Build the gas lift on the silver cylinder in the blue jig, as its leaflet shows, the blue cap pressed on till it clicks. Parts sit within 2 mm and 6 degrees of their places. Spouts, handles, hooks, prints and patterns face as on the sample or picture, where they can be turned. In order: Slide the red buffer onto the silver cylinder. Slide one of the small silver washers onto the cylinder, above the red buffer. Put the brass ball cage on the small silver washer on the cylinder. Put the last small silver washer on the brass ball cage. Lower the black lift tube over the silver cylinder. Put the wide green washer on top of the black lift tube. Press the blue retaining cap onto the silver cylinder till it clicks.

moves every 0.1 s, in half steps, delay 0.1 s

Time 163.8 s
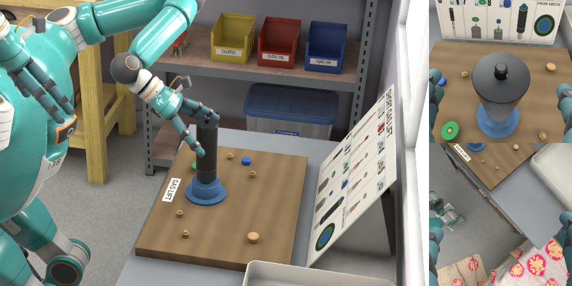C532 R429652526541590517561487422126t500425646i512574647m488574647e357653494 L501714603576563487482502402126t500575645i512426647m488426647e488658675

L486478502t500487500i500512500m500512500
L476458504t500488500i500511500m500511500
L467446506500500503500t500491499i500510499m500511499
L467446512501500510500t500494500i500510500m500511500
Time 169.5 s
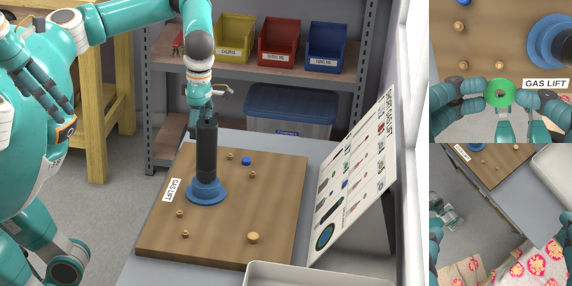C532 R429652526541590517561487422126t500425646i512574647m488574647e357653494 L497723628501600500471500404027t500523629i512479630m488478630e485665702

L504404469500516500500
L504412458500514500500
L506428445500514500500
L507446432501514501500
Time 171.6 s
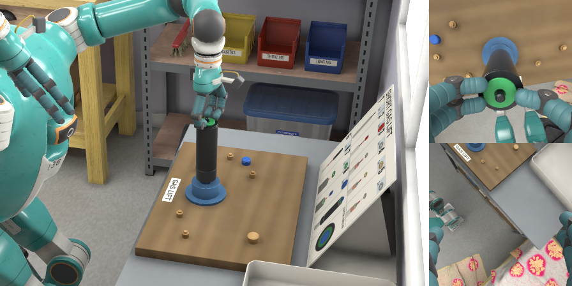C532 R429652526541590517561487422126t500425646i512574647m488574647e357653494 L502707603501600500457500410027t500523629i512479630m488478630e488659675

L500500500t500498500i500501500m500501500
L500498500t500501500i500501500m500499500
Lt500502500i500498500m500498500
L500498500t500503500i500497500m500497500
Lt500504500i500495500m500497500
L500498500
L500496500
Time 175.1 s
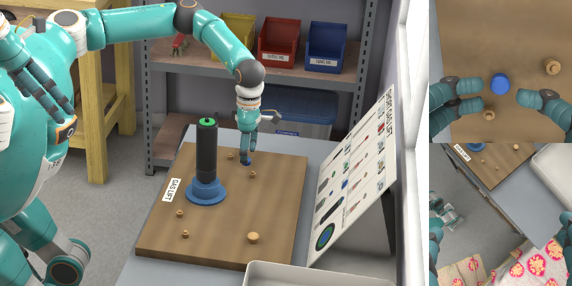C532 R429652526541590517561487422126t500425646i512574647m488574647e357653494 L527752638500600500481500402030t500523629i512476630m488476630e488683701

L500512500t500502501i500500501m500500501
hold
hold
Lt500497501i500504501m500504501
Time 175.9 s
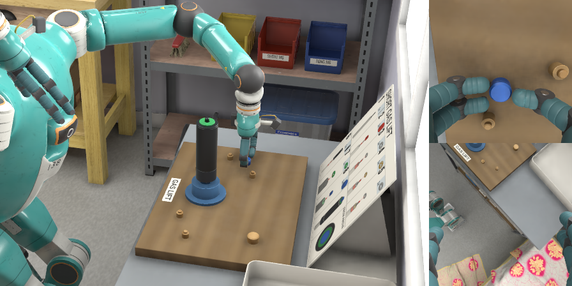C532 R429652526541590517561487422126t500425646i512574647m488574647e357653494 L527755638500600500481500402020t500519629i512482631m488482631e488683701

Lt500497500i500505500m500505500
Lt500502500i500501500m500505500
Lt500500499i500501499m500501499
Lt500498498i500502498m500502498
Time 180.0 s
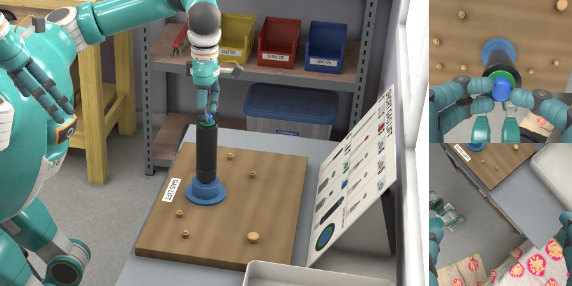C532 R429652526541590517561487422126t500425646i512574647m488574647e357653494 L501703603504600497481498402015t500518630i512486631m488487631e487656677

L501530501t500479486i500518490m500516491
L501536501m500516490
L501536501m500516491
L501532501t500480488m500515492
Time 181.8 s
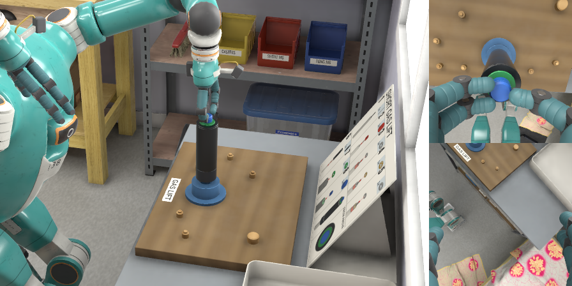C532 R429652526541590517561487422126t500425646i512574647m488574647e357653494 L501703603503600498481498402013t500517630i512486632m488488631e487656677

Lt500498499i500502499m500501499
Lt500500501i500501500m500501500
Lt500502500i500498500m500498500
Lt500503500i500497500m500497500
Lt500505500i500495500m500495500
Lt500507500i500491500m500489500
Lt500507500i500488500m500486500
Lt500504499i500489499m500487499
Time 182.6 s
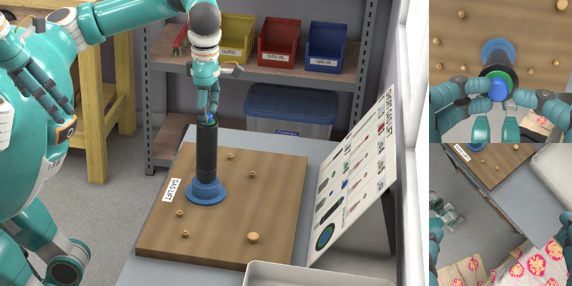C532 R429652526541590517561487422126t500425646i512574647m488574647e357653494 L501703603503600497481498402025t500524630i512480631m488482630e487657677

Li500490499m500488500
Lm500489501
Lm500490501
Li500494501m500490502
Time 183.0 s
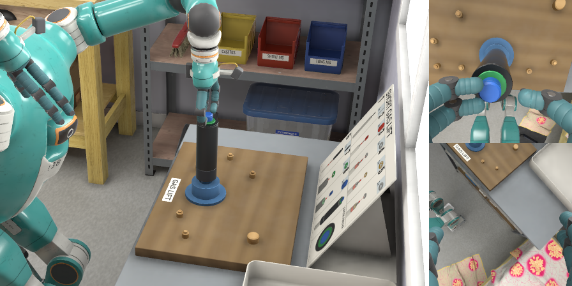C532 R429652526541590517561487422126t500425646i512574647m488574647e357653494 L501703602503600497481498402034t500526629i512475629m488476629e487657677

L503494511m500490502
L503492511i500494502
L503480511m500490503
L503460511i500494502m500490503
L500452514i500500501m500500501
L496458525i500504499m500506499
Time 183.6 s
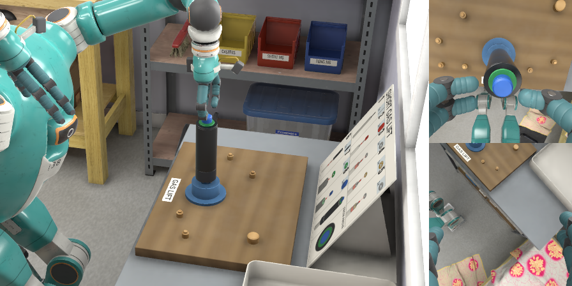C532 R429652526541590517561487422126t500425646i512574647m488574647e358653494 L501698604503600498481498402041t500526629i512470631m488467632e486654677

L496464548i500505499m500507499e489478546
L494474575m500505499
L492482593
L492486596
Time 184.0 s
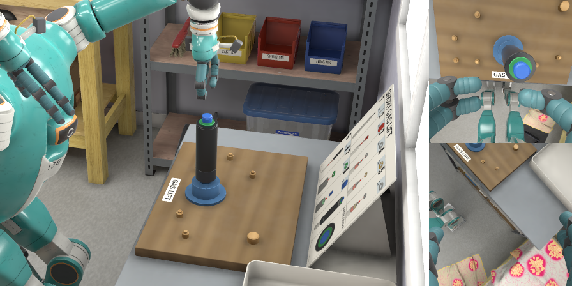C532 R429652526541590517561487422126t500425646i512574647m488574647e357653494 L500691616504600497481498402035t500526629i512474630m488474631e483651691

L494488580
L496490559
L496494534
L498498513
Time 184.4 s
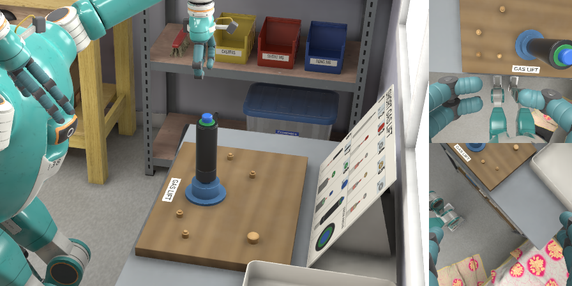C532 R429652526541590517561487422126t500425646i512574647m488574647e357653494 L498688632503600497481498402035t500526629i512474630m488475631e480651704

hold
hold
hold
hold
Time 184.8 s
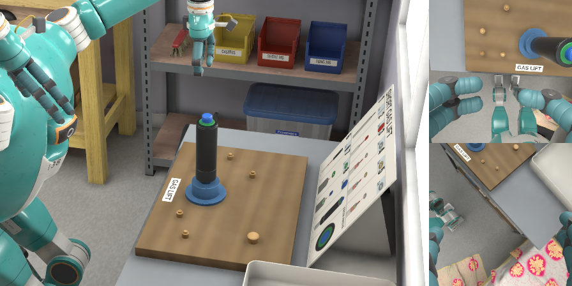C532 R429652526541590517561487422126t500425646i512574647m488574647e357653494 L498688633503600498481498402035t500526629i512474630m488475631e480651704

L500500500
hold
hold
hold
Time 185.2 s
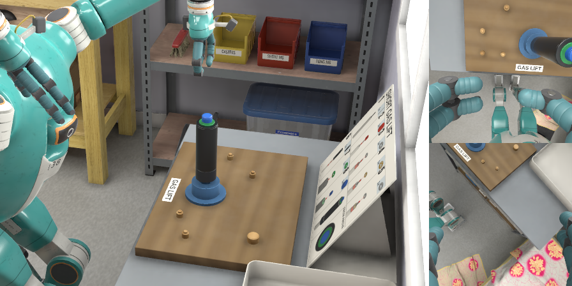C532 R429652526541590517561487422126t500425646i512574647m488574647e357653494 L498688633503600498481498402035t500526629i512474630m488475631e480651704

hold
hold
hold
hold
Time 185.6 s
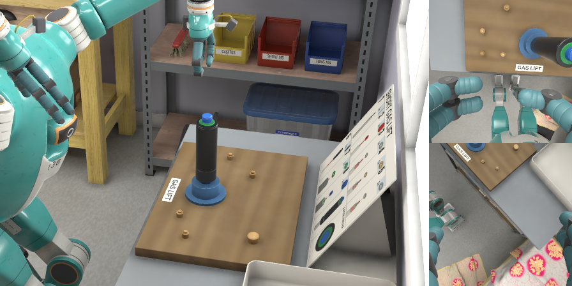C532 R429652526541590517561487422126t500425646i512574647m488574647e357653494 L498688633503600498481498402035t500526629i512474630m488475631e480651704

done
